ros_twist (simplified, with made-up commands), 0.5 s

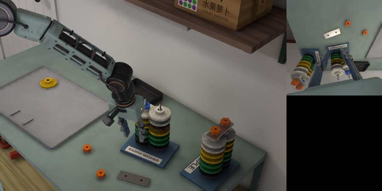R 524 -204 216, 27 8 -96, -34 94 -1, 46. Base. Camera -165 -939 1116, 57 57 -59, 71 -70 0

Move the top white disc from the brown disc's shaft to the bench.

twist: {linear: {x: 0.165, y: 0.038, z: 0.126}, angular: {x: -0.01, y: -0.01, z: -0.08}}
gripper: {position: 0.046}
cmd_vel: {linear: {x: 0.000, y: 0.000}, angular: {z: 0.000}}
